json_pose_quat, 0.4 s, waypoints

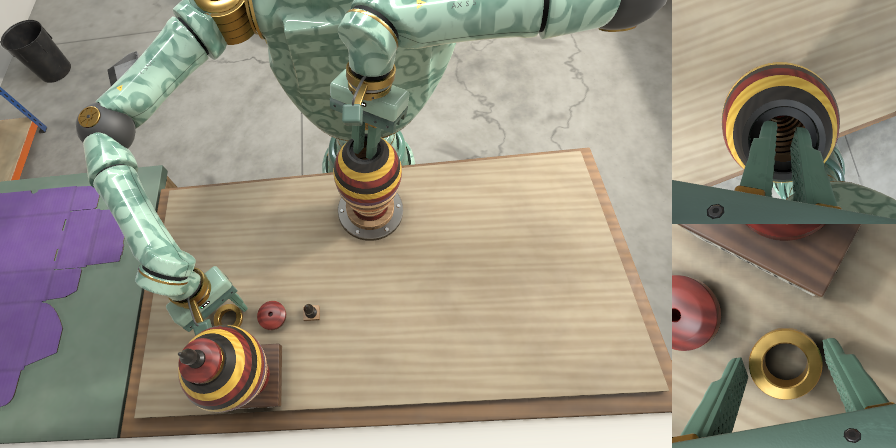R 576 -317 894, 16 13 -98, 63 -78 0, 64. L 357 -12 1109, 18 -11 -98, -57 -82 -1, 14. Base. Camera 771 -21 1679, -43 -8 -90, 5 99 -11
{"right": {"position": [0.576, -0.317, 0.894], "rotation": [0.037, -0.938, -0.330, -0.100], "gripper": 0.064}, "left": {"position": [0.357, -0.012, 1.109], "rotation": [0.027, 0.950, -0.295, 0.102], "gripper": 0.014}, "base": [0.000, 0.000, 0.000]}

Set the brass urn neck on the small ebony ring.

{"right": {"position": [0.576, -0.317, 0.895], "gripper": 0.047}, "left": {"rotation": [0.026, 0.950, -0.295, 0.102], "gripper": 0.018}}
